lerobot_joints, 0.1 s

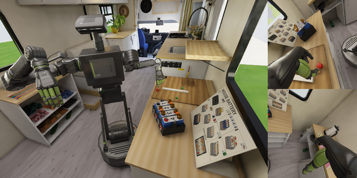R joints 86 62 -46 129 -92 95 -139, 378 -211 382, 0 -1 -100, 92 39 0, 96, tips 15 -12 123, 21 106 124, 4 106 125, -13 107 122, -28 104 102. L joints -54 -4 88 117 92 -93 -74, -35 463 79, 0 0 -100, -99 14 0, 24, tips 15 -20 124, 15 -74 125, 6 -43 74, -10 -40 66, -22 -40 59. Torso joints 456. Base. Camera 915 86 726, -82 12 -56, 19 98 -7
{"right_j1.pos": 85.9, "right_j2.pos": 62.4, "right_j3.pos": -46.3, "right_j4.pos": 128.8, "right_j5.pos": -91.7, "right_j6.pos": 95.3, "right_j7.pos": -139.2, "right_grip.pos": 100, "right_thumb_x.pos": 15.0, "right_thumb_y.pos": -12.1, "right_thumb_z.pos": 123.1, "right_index_x.pos": 21.1, "right_index_y.pos": 105.7, "right_index_z.pos": 124.2, "right_middle_x.pos": 4.0, "right_middle_y.pos": 106.3, "right_middle_z.pos": 125.3, "right_ring_x.pos": -12.5, "right_ring_y.pos": 106.7, "right_ring_z.pos": 121.6, "right_little_x.pos": -28.1, "right_little_y.pos": 104.4, "right_little_z.pos": 102.2, "left_j1.pos": -53.6, "left_j2.pos": -4.3, "left_j3.pos": 88.3, "left_j4.pos": 116.6, "left_j5.pos": 91.5, "left_j6.pos": -92.9, "left_j7.pos": -74.4, "left_grip.pos": 25, "left_thumb_x.pos": 14.8, "left_thumb_y.pos": -19.5, "left_thumb_z.pos": 124.2, "left_index_x.pos": 15.0, "left_index_y.pos": -74.2, "left_index_z.pos": 125.4, "left_middle_x.pos": 6.1, "left_middle_y.pos": -43.3, "left_middle_z.pos": 74.1, "left_ring_x.pos": -9.9, "left_ring_y.pos": -40.1, "left_ring_z.pos": 66.0, "left_little_x.pos": -21.6, "left_little_y.pos": -39.6, "left_little_z.pos": 59.0, "t1.pos": 456.3, "forward.pos": 0.0, "left.pos": 0.0, "turn_left.pos": 0.0}

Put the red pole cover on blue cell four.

{"right_j1.pos": 85.9, "right_j2.pos": 62.4, "right_j3.pos": -46.3, "right_j4.pos": 128.8, "right_j5.pos": -91.7, "right_j6.pos": 95.3, "right_j7.pos": -139.2, "right_grip.pos": 100, "right_thumb_x.pos": 14.9, "right_thumb_y.pos": -12.0, "right_thumb_z.pos": 123.1, "right_index_x.pos": 21.1, "right_index_y.pos": 105.6, "right_index_z.pos": 124.2, "right_middle_x.pos": 3.9, "right_middle_y.pos": 106.3, "right_middle_z.pos": 125.3, "right_ring_x.pos": -12.6, "right_ring_y.pos": 106.7, "right_ring_z.pos": 121.6, "right_little_x.pos": -28.2, "right_little_y.pos": 104.3, "right_little_z.pos": 102.2, "left_j1.pos": -52.6, "left_j2.pos": -5.0, "left_j3.pos": 86.8, "left_j4.pos": 115.7, "left_j5.pos": 89.4, "left_j6.pos": -91.9, "left_j7.pos": -76.1, "left_grip.pos": 25, "left_thumb_x.pos": 15.0, "left_thumb_y.pos": -19.3, "left_thumb_z.pos": 124.2, "left_index_x.pos": 14.9, "left_index_y.pos": -73.9, "left_index_z.pos": 125.4, "left_middle_x.pos": 5.8, "left_middle_y.pos": -43.9, "left_middle_z.pos": 74.1, "left_ring_x.pos": -9.9, "left_ring_y.pos": -40.2, "left_ring_z.pos": 65.3, "left_little_x.pos": -21.0, "left_little_y.pos": -39.7, "left_little_z.pos": 58.5, "t1.pos": 456.3, "forward.pos": 0.0, "left.pos": 0.0, "turn_left.pos": 0.0}
